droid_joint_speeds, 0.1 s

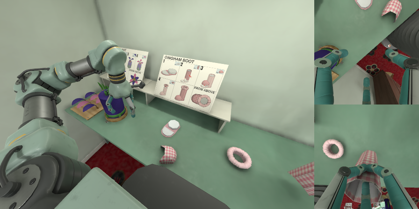R joints 99 60 -91 91 -128 110 -69, 539 -410 241, 15 -5 -99, -42 -91 -2, 0, tips 0 -6 145, 3 4 145, -9 2 146. L joints 100 74 -76 126 -124 135 -101, 348 358 290, 0 0 -100, -26 -96 0, 100, tips 0 58 147, 50 -29 147, -50 -29 146. Torso joints 367. Base. Head 30 40. Camera 101 42 631, 66 38 -65, 50 -87 0

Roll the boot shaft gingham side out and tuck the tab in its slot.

[-0.01, -0.01, 0.00, -0.03, 0.01, -0.01, -0.01, 0.85, 0.000, 0.000, 0.000, 0.000, 0.000, 0.000, 0.000, 0.000, 0.000, 0.00, -0.02, -0.01, -0.01, -0.01, 0.00, 0.00, 0.30, 0.000, 0.000, 0.000, 0.000, 0.000, 0.000, 0.000, 0.000, 0.000, 0.000, -0.017, 0.199, 0.63, 0.00, 0.00]
